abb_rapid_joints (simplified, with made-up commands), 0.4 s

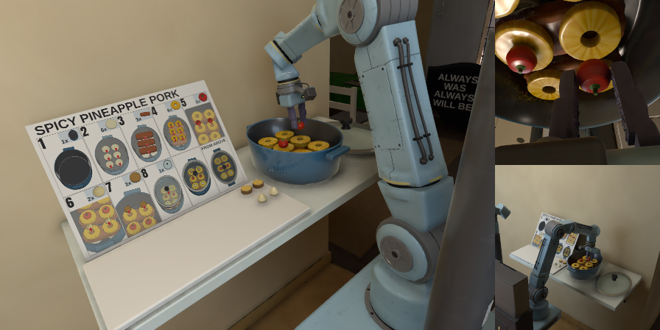R joints 11 15 -3 98 -29 93 -41, 467 -104 121, -18 0 -98, 1 -100 0, 26. Torso joints 354. Camera -124 479 432, 73 -50 -46, -61 -79 -11
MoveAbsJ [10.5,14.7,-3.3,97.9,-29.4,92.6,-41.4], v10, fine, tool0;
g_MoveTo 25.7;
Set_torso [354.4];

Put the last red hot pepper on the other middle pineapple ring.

MoveAbsJ [10.5,16.2,-3.3,101.9,-26.6,85.4,-38.4], v100, fine, tool0;
g_MoveTo 23.4;
